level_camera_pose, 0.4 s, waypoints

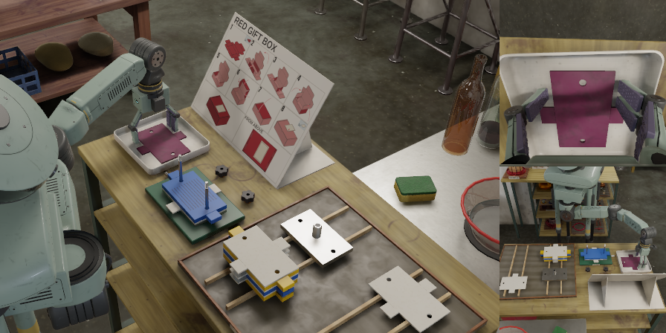R -229 1111 1443, 0 100 0, 81 0 58, 101. Base. Camera 1126, 2 65 76, 100 -3 0
R443778611500600500581500558101 B500500500

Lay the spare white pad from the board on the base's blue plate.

R443773611500600500581500558101
